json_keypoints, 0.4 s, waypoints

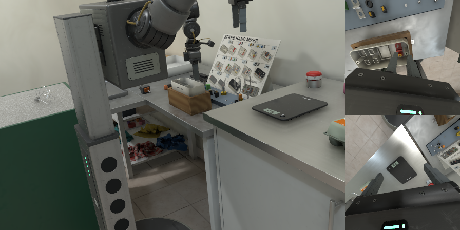R 379 -259 400, 0 0 -100, 46 89 0, 110. L 384 70 162, 1 0 -100, -41 -91 0, 25. Base. Camera -366 -1213 568, 40 84 -36, 88 -47 -12
{"right": {"points": [379.0, -258.4, 520.0, 349.7, -316.7, 400.1, 409.1, -201.0, 399.9]}, "left": {"points": [382.8, 70.0, 282.0, 374.5, 49.9, 161.9, 392.6, 90.5, 162.1]}, "base": [0.0, 0.0, 0.000]}

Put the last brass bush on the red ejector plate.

{"right": {"points": [379.9, -259.2, 519.5, 350.5, -317.4, 399.6, 409.9, -201.7, 399.4]}, "left": {"points": [470.8, 23.4, 251.2, 452.9, 10.1, 131.3, 490.8, 33.5, 131.3]}}
